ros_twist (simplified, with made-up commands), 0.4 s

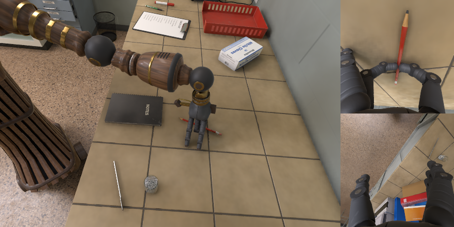R 662 21 374, 0 0 -100, 0 100 0, 126, tips 0 -75 145, 23 74 147, 0 74 147, -23 74 147. L 668 663 2, 22 5 -98, -50 86 -7, 1, tips 0 13 128, 23 -96 135, 0 -6 130, -23 -96 135. Camera 879 290 636, -42 40 -81, 61 79 8

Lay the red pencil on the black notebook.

right_twist: {linear: {x: 0.000, y: 0.000, z: 0.000}, angular: {x: 0.00, y: 0.00, z: 0.00}}
right_gripper: {position: 0.126}
right_thumb: {thumb_x: 0.000, thumb_y: 0.000, thumb_z: 0.000}
right_index: {index_x: 0.000, index_y: 0.000, index_z: 0.000}
right_middle: {middle_x: 0.000, middle_y: 0.000, middle_z: 0.000}
right_ring: {ring_x: 0.000, ring_y: 0.000, ring_z: 0.000}
left_twist: {linear: {x: -0.001, y: -0.001, z: 0.006}, angular: {x: 0.00, y: 0.00, z: 0.00}}
left_gripper: {position: 0.000}
left_thumb: {thumb_x: 0.000, thumb_y: -0.005, thumb_z: -0.002}
left_index: {index_x: 0.000, index_y: 0.004, index_z: 0.001}
left_middle: {middle_x: 0.000, middle_y: 0.005, middle_z: -0.004}
left_ring: {ring_x: 0.000, ring_y: 0.018, ring_z: 0.009}
